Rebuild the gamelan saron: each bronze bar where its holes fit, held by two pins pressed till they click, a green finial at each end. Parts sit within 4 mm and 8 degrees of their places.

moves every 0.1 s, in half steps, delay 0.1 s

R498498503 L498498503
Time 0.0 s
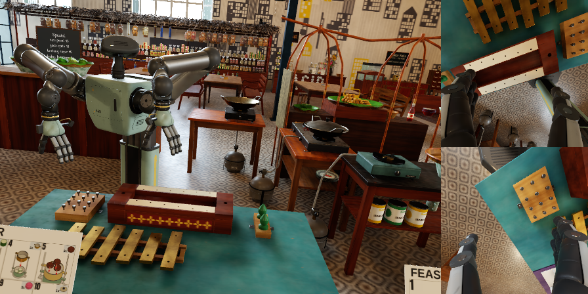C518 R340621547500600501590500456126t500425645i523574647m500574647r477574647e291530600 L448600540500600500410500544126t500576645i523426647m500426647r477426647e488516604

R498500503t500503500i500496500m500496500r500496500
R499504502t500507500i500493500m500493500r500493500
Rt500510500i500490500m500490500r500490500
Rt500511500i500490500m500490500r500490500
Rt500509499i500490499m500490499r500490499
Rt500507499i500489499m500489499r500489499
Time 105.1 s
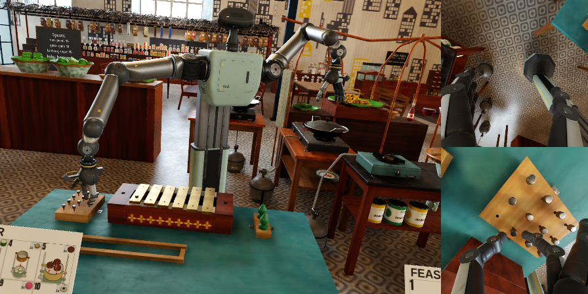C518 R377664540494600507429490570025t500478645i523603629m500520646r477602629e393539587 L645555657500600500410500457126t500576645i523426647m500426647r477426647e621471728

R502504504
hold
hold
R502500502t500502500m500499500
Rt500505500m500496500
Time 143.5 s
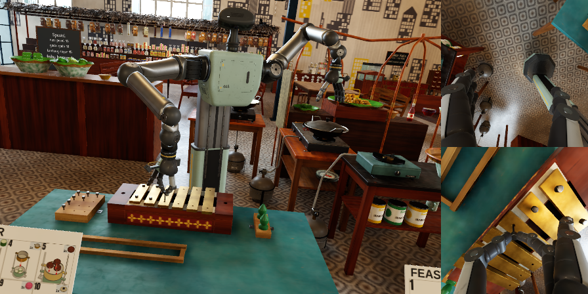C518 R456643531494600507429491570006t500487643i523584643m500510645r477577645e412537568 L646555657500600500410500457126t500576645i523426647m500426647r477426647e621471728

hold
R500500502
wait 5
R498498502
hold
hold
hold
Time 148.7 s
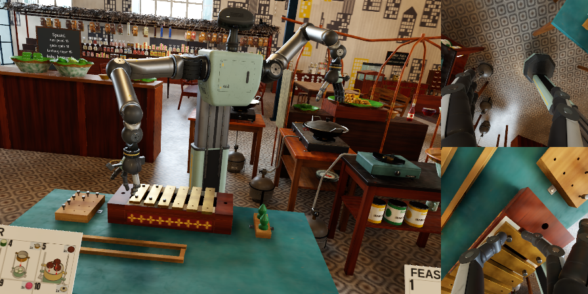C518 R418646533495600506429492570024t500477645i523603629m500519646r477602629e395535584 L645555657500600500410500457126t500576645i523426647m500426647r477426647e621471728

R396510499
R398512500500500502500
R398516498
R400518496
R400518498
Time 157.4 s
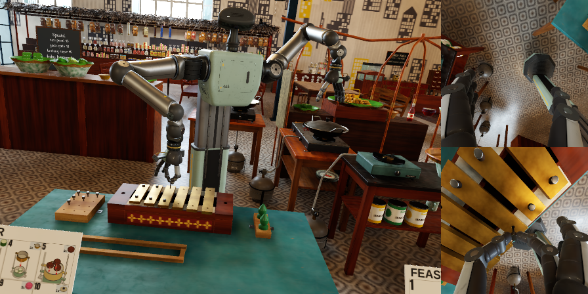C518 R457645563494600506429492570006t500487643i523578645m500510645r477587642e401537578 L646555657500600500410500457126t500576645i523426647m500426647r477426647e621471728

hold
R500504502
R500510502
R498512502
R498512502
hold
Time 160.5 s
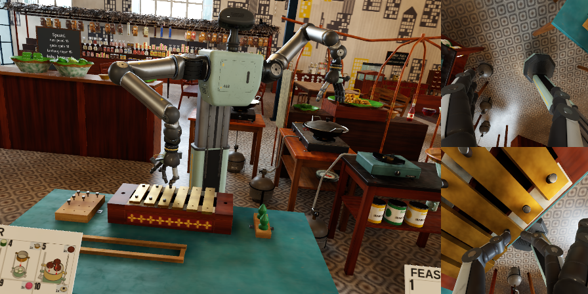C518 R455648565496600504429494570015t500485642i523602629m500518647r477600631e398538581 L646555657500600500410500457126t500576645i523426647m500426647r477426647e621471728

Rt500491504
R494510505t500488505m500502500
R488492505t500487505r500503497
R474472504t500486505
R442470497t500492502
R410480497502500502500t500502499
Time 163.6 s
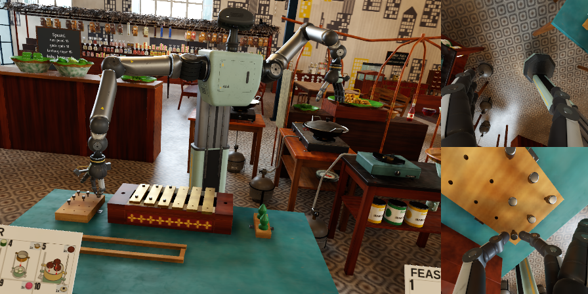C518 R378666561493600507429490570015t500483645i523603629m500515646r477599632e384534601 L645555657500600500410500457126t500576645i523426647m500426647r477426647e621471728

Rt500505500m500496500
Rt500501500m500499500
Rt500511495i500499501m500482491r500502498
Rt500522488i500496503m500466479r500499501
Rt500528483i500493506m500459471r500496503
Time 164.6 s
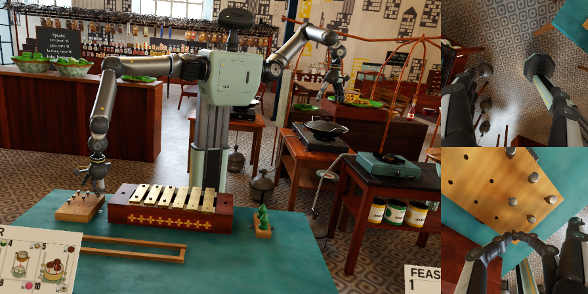C518 R378666561493600507429490570006t500488643i523592638m500511645r477590640e384534601 L645555657500600500410500457126t500576645i523426647m500426647r477426647e621471728

R500494502i500496502
R500476504
R504454502i500496502
R516438497i500495503r500499500
R535432491i500494503
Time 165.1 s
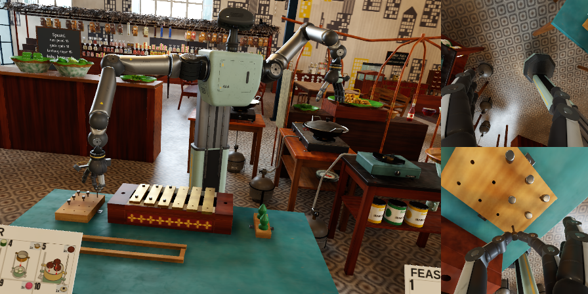C518 R378659561493600507429490570006t500488643i523586641m500511645r477589640e382532604 L645555657500600500410500457126t500576645i523426647m500426647r477426647e621471728

R562436481
R583444473r500496502
R593456469i500497501r500494503
R597466468
R601470466i500498501r500495503
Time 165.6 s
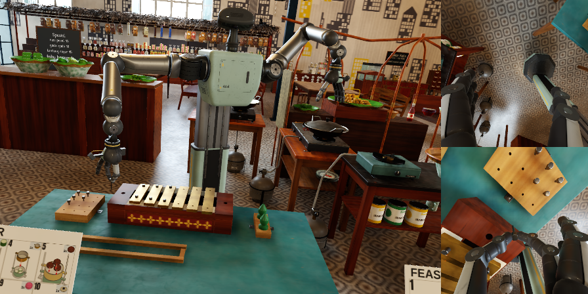C518 R398644554493600506429491570006t500488643i523579645m500511645r477584642e382530606 L646555657500600500410500457126t500576645i523426647m500426647r477426647e621471727

R599476468500500498500r500495502
R601480468
R603482466
R603484466
R603486466e550504428
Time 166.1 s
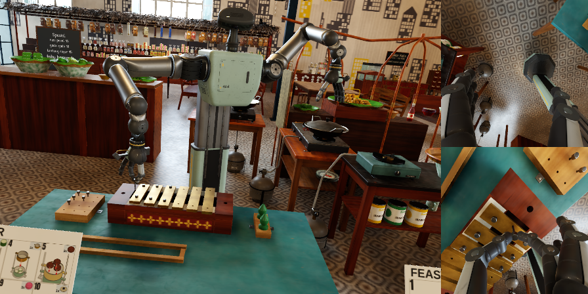C518 R426639544494600507429491570006t500488643i523578645m500511645r477578645e389533592 L645555657500600500410500457126t500576645i523426647m500426647r477426647e621471728

R601488466
R601490464498500498500
R601496470
R599498470
R595504470
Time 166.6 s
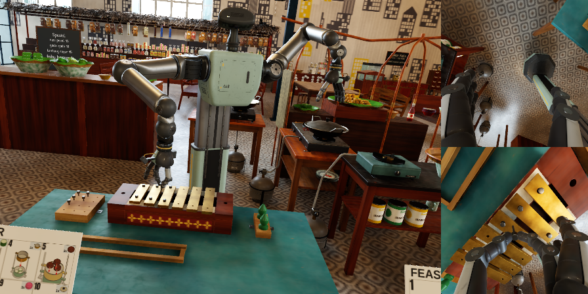C518 R454637535494600506429492570006t500488643i523578645m500511645r477578645e405535573 L646555657500600500410500457126t500576645i523426647m500426647r477426647e621471728

R587510471
R556518482
R525522494
R506514500498500498500
hold
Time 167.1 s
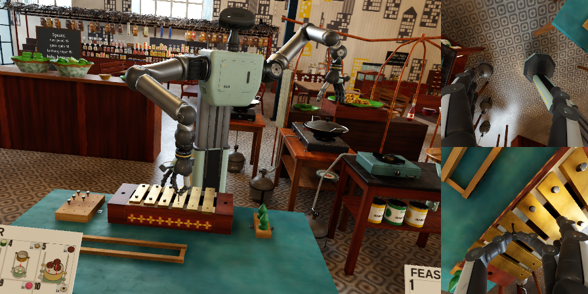C518 R470641529494600506429491570006t500488643i523578645m500511645r477578645e420539563 L646555657500600500410500457126t500576645i523426647m500426647r477426647e621471728

hold
hold
R500506500
R500514500
R498514500
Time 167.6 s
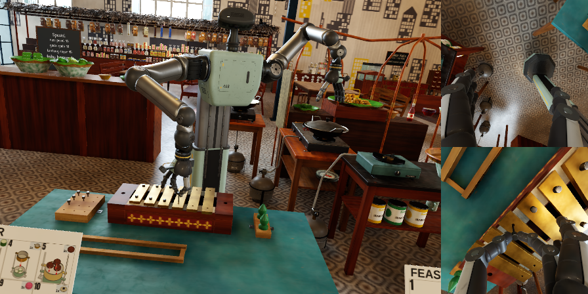C518 R470643529495600506429492570006t500488643i523578645m500511645r477578645e420539563 L646555657500600500410500457126t500576645i523426647m500426647r477426647e621471728

R498510502
hold
hold
R500498502
hold
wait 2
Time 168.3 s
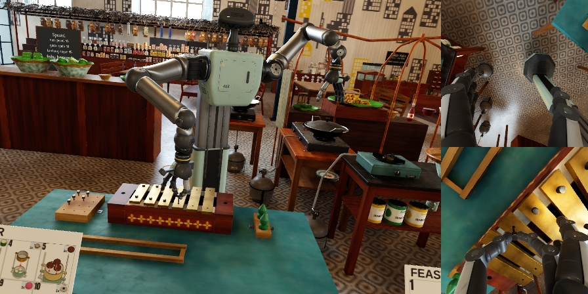C518 R470645529495600506429492570006t500488643i523578645m500511645r477578645e421540563 L646555657500600500410500457126t500576645i523426647m500426647r477426647e621471728

R500500504
R500504504
R500506504
R500508502
R498510502
R498510502
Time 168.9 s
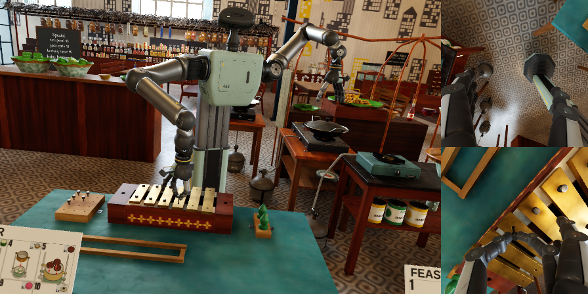C518 R470646530495600506429492570006t500488643i523578645m500511645r477578645e421541563 L646555657500600500410500457126t500576645i523426647m500426647r477426647e621471728

R498508502
hold
hold
hold
R500508504
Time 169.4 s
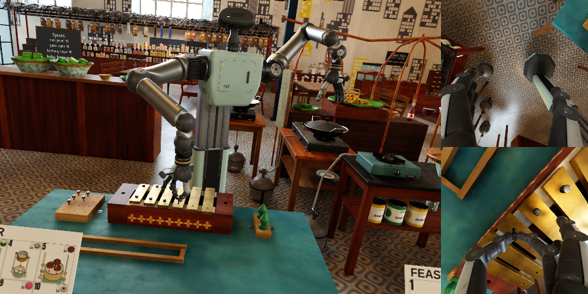C518 R470648529495600506429492570006t500488643i523578645m500511645r477578645e421542563 L646555657500600500410500457126t500576645i523426647m500426647r477426647e621471728

R500514504t500520490m500468481
R498512502t500507497m500488495
R498508502t500499500m500500501
hold
Rt500499500m500500499
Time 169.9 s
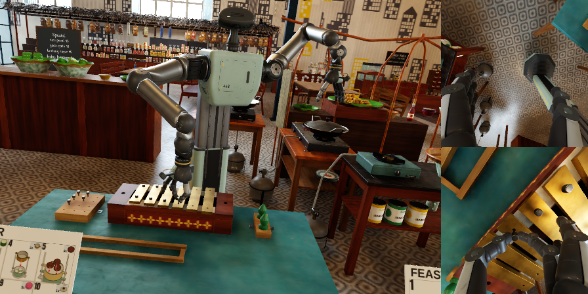C518 R470649530495600505429493570008t500487643i523578645m500512646r477578645e422542562 L646555657500600500410500457126t500576645i523426647m500426647r477426647e621471728

Rt500499500m500500499
Rt500498500m500501499
Rt500498500m500501500
Rt500498500
hold
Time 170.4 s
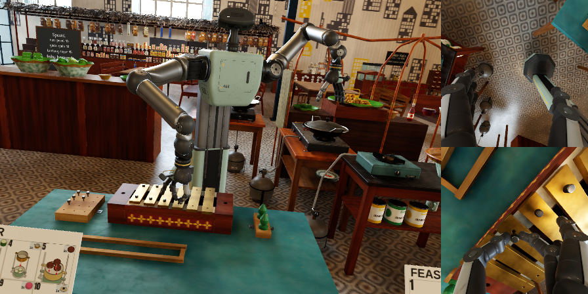C518 R470650530495600506429492570012t500484644i523578645m500514645r477578645e422542563 L646555657500600500410500457126t500576645i523426647m500426647r477426647e621471728

R500496502
R500478502i500505498m500501500r500504498e500482496
R498458504t500499501i500514492m500502501r500514492e494478500
R487460513t500498501i500518489m500503501r500517491
R478476522i500516489r500514491
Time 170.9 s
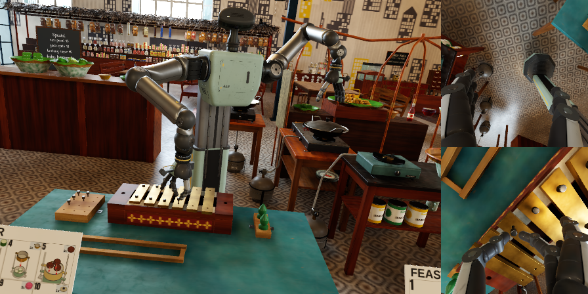C518 R470644530495600506429493570015t500483644i523586641m500515646r477585641e421540563 L646555657500600500410500457126t500576645i523426647m500426647r477426647e621471728

R485498517498500500500i500512491r500511492
R493514507t500498500i500508494r500506495
R498524502i500505496m500501500r500509492
R502526500r500508493
R498532504t500497502r500504496
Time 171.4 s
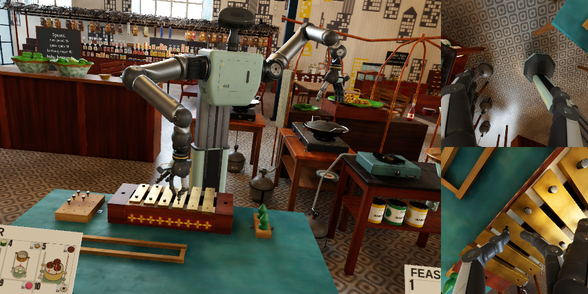C518 R468645532496600504429494570016t500484643i523602630m500517646r477599632e417539565 L646555657500600500410500457126t500576645i523426647m500426647r477426647e621471728

R496534504t500495503r500504497
R496524504
Rt500493503
Rr500501499
Rt500491504
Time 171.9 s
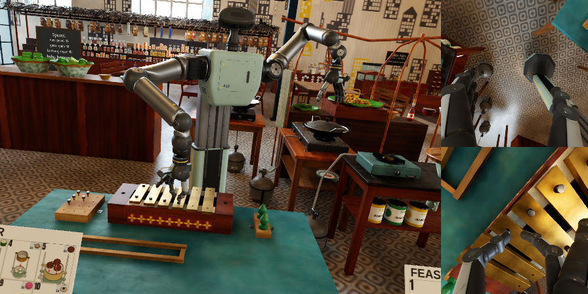C518 R468648532496600504429494570016t500485643i523602630m500518646r477603629e418541565 L646555657500600500410500457126t500576645i523426647m500426647r477426647e621471728

R494510505t500489504m500502500
R487492507t500487504
R473474508t500487504
R441468511t500492502
R410476519t500502499
R394490523502500500500t500505498
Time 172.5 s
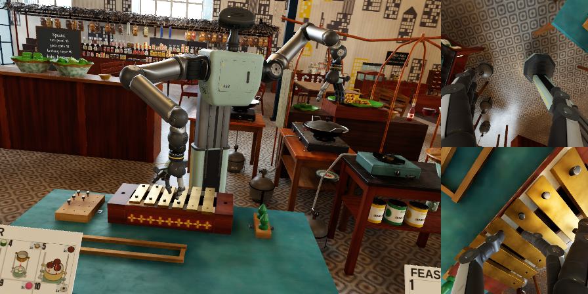C518 R461644533495600505429493570029t500473647i523602630m500520646r477603629e412539568 L646555657500600500410500457126t500576645i523426647m500426647r477426647e621471728

R392500523t500506498
R392506521502500502500
R392508519
R392510519
R394512521
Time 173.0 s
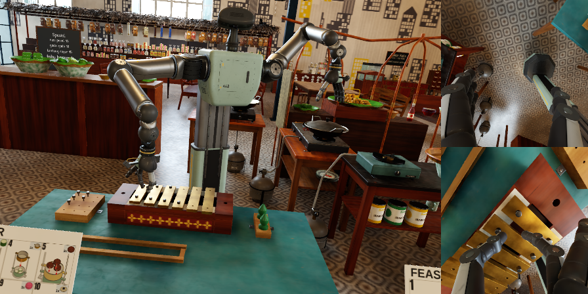C518 R432644539494600506429492570024t500478645i523602630m500520646r477603629e396536583 L645555657500600500410500457126t500576645i523426647m500426647r477426647e621471728

R394514523
R396514522500500502500
R396516522
R396520522
R394522521
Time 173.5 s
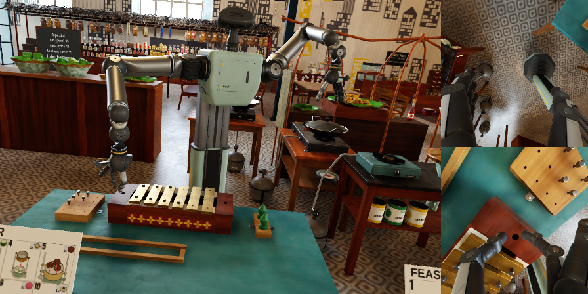C518 R403649544494600506429491570024t500478645i523602630m500520646r477603629e387533595 L645554657500600500410500457126t500576645i523426647m500426647r477426647e621471728

R396522520500500502500
R398526522
R404532520
R420538518
R447540512
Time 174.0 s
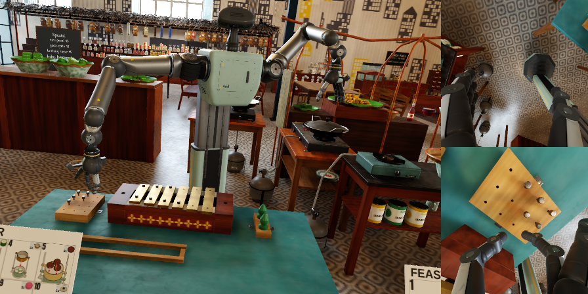C518 R374656549493600507429490570024t500478645i523602630m500520646r477603629e386533598 L645555657500600500410500457126t500576645i523426647m500426647r477426647e621471728

R473538506500500502500
R494534503
R502520502
hold
hold
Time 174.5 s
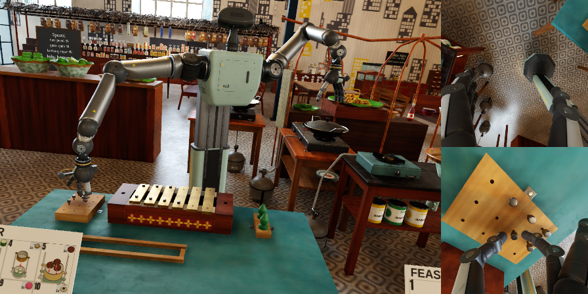C518 R367666550493599507429490570024t500478645i523602630m500520646r477603629e389538593 L645555657500600500410500457126t500576645i523426647m500426647r477426647e621471728

hold
hold
hold
hold
R504498502
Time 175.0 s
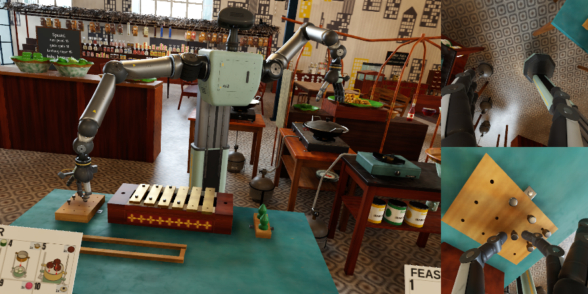C518 R367666550493599507429490570024t500478645i523602630m500520646r477603629e389538593 L645555657500600500410500457126t500576645i523426647m500426647r477426647e621471728

hold
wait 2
Rt500504500m500497500
Rt500504499m500494499r500499501
Rt500514495i500496503m500480492r500496504
Rt500502500i500500499m500499500r500500499
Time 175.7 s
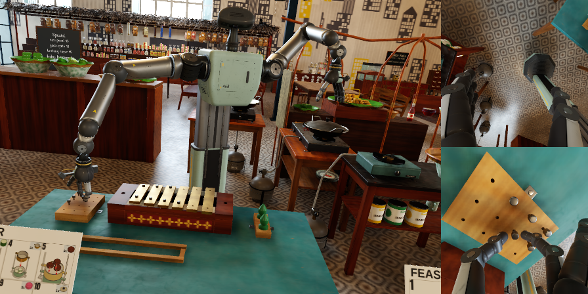C518 R367666550493599507429490570020t500480645i523602630m500518646r477602629e389538593 L645555657500600500410500457126t500576645i523426647m500426647r477426647e621471728

Rt500503501i500501499m500500502r500501499
Rt500507498i500501500m500490497r500500499
Rt500520491i500497502m500471484r500496504
Rt500528484i500494505m500459472r500494505
Ri500494505m500462473r500494505
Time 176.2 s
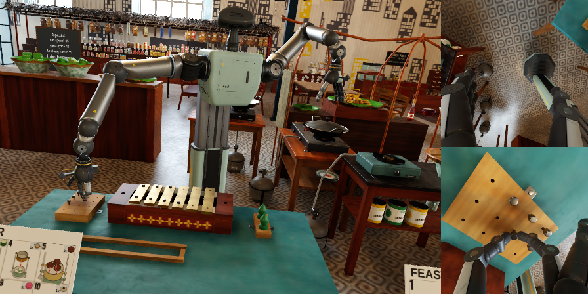C518 R367666550493599507429490570007t500486644i523601631m500511645r477601631e389538593 L645555657500600500410500457126t500576645i523426647m500426647r477426647e621471728

Ri500494505m500462474r500494505
Ri500493505r500493505
Ri500493505r500493505
R500492504i500493504r500494504
R500476504i500493504r500494504
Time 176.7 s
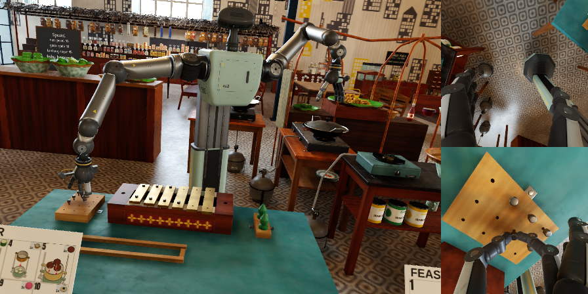C518 R367666550493599507429490570006t500487643i523591638m500510645r477591638e389538593 L645555657500600500410500457126t500576645i523426647m500426647r477426647e621471728

R504456502i500493504r500495503
R520442506i500493504
R540438507i500493503
R565442511r500498501
R585448513
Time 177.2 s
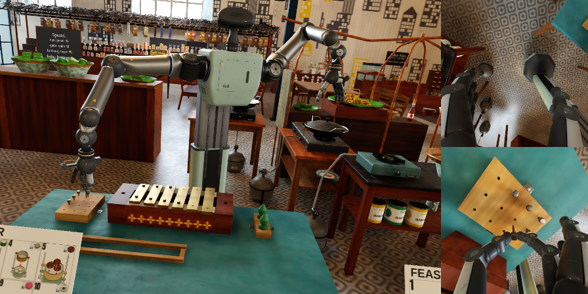C518 R371655551493600507429490570006t500487643i523581644m500510645r477585642e384532600 L645555657500600500410500457126t500576645i523426647m500426647r477426647e621471728

R595456512500500498500
R599462512
R599468514i500499501r500498501
R601470514
R603472514
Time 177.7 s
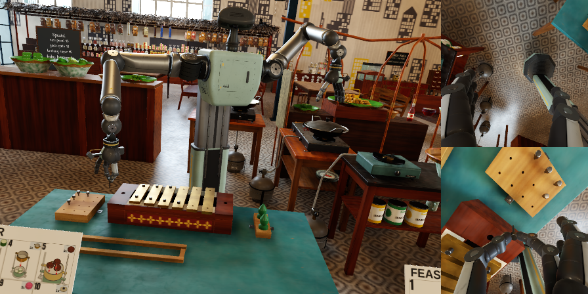C518 R397643554493600506429491569006t500487643i523578645m500510645r477583643e382528605 L646555657500600500410500457126t500576645i523426647m500426647r477426647e621471727

R603476514
R603478514
R605480515500500498500
R603482514
R603484514
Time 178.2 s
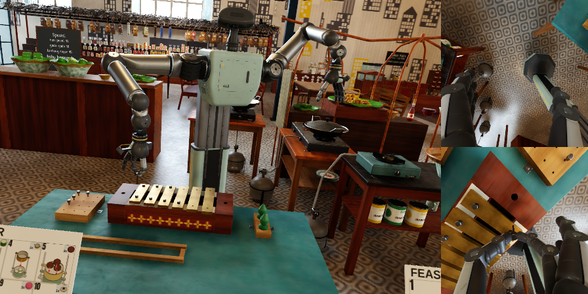C518 R425637558493600506429491570006t500487643i523577645m500510645r477582644e385530599 L646555657500600500410500457126t500576645i523426647m500426647r477426647e621471728

R605486515
R605490515e544518433
R605496515500500498500
R601502512
R593514516
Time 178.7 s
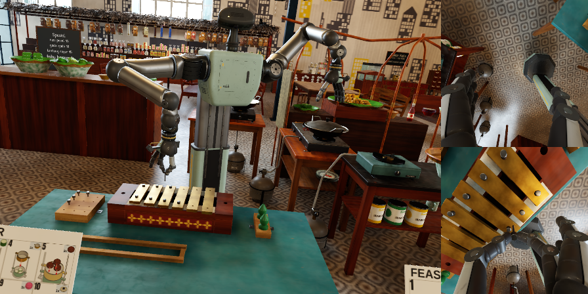C518 R454634561494600506429492570006t500487643i523577645m500510645r477582644e396536582 L646555657500600500410500457126t500576645i523426647m500426647r477426647e621471728

R579524513e563518443
R548530508e545508462
R520528504
R504518502
hold
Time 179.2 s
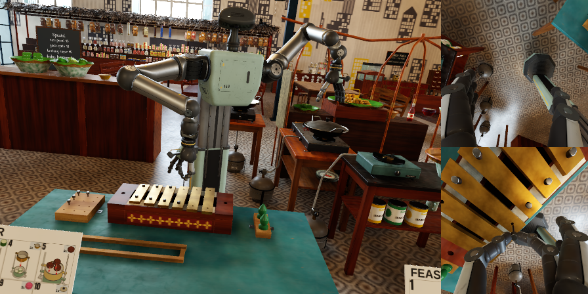C518 R472641564494600506429491570006t500487643i523577645m500510645r477582644e410541570 L646555657500600500410500457126t500576645i523426647m500426647r477426647e621471728

hold
R500498502
hold
R502502500
R502506500
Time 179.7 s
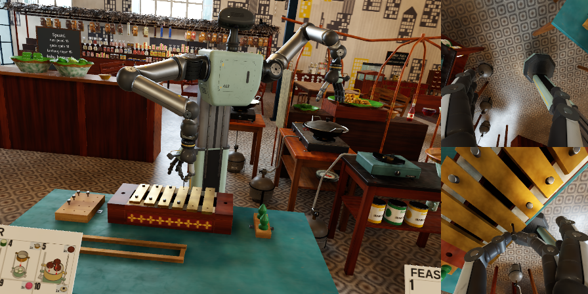C518 R471641564494600506429492570006t500487643i523577645m500510645r477582644e410541570 L646555657500600500410500457126t500576645i523426647m500426647r477426647e621471728

R500510502
R498510502
R498510502
R498508502
R498504502
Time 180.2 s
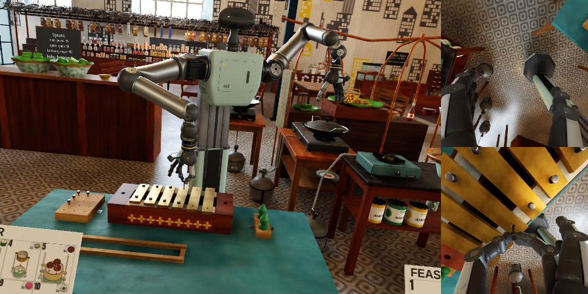C518 R472644564494600506429492569006t500487643i523577645m500510645r477582644e411542569 L646555657500600500410500457126t500576645i523426647m500426647r477426647e621471728

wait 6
R498500502
hold
hold
hold
R498504502
R498510502
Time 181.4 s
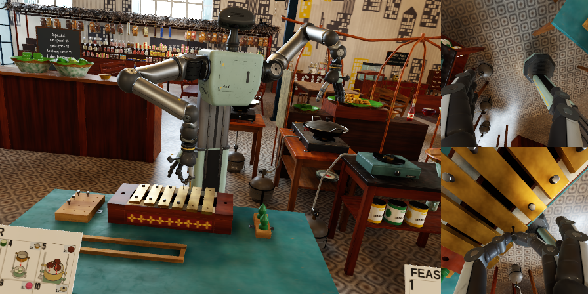C518 R471645564494600506429492570006t500487643i523577645m500510645r477582644e411542570 L646555657500600500410500457126t500576645i523426647m500426647r477426647e621471728

R500510502
R500510502
R498510502
hold
hold
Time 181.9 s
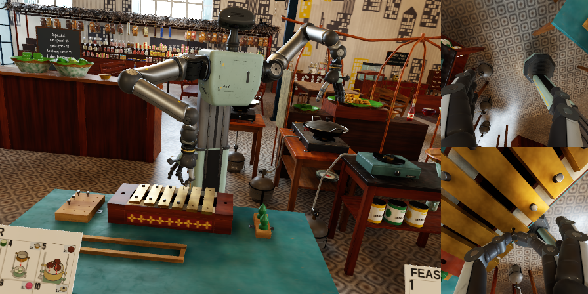C518 R472647564494600506429492569006t500487643i523577645m500510645r477582644e411543569 L646555657500600500410500457126t500576645i523426647m500426647r477426647e621471728

hold
R498506504
R498514504t500520490m500470483r500499500
R498512502t500507497m500489495
Rt500499500m500499500r500501500
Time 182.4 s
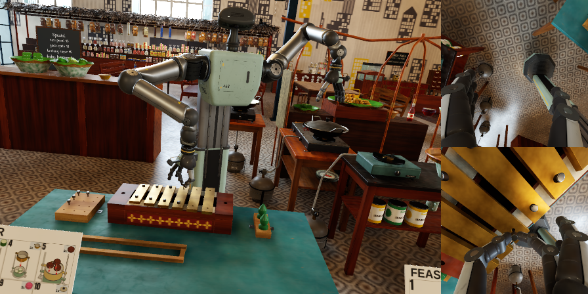C518 R472648564494600506429492569006t500487643i523577645m500510645r477581644e411544569 L646555657500600500410500457126t500576645i523426647m500426647r477426647e621471728

Rm500499500r500501500
Rt500499500m500499500
Rt500499500m500500499
Rt500498500m500501499
hold
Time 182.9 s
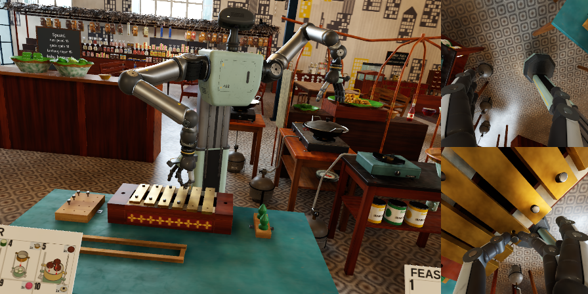C518 R471650564494600506429491570010t500485643i523577645m500513645r477582644e412544569 L646555657500600500410500457126t500576645i523426647m500426647r477426647e621471728

R500494502
R500476502
R498460504
R487462513498500500500i500502499r500501499
R478476522498500498500t500500501i500511494m500502501r500509494
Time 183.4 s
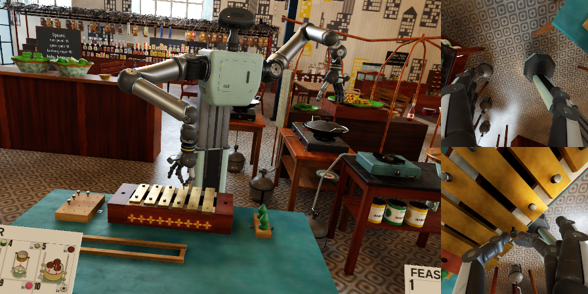C518 R471645564494600506429492570013t500483643i523577645m500513645r477582644e410543570 L646555657500600500410500457126t500576645i523426647m500426647r477426647e621471728

R482498519t500498501i500514492m500503501r500512493
R491516509i500514492m500504501r500513491
R498526500t500498501i500513491m500503501r500512491
R502526498t500498501i500510493m500502501r500509493
R498532502500500502500i500509493
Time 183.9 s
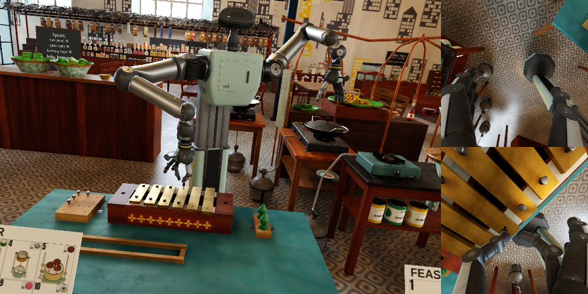C518 R468645567496600505429493570014t500485643i523593637m500517646r477595635e407542573 L646555657500600500410500457126t500576645i523426647m500426647r477426647e621471728

R498530502t500494503r500503497
R496522504t500493503
Rt500491504
Rt500490504
Rt500489504r500502498
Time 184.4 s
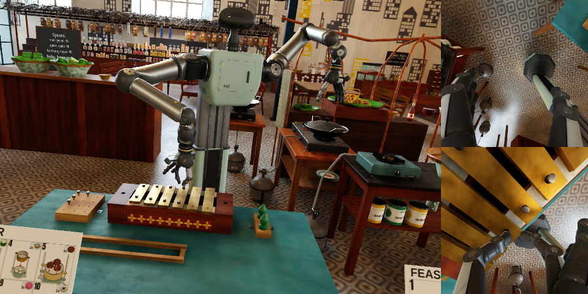C518 R469648567496600504429494570014t500486642i523601630m500518646r477598633e408544572 L646555657500600500410500457126t500576645i523426647m500426647r477426647e621471728

R494510503t500486505m500502500r500502498
R488492501t500484505r500502498
R474474498t500484505r500505496
R441470487502502500500t500491502r500506495
R409476481t500502499
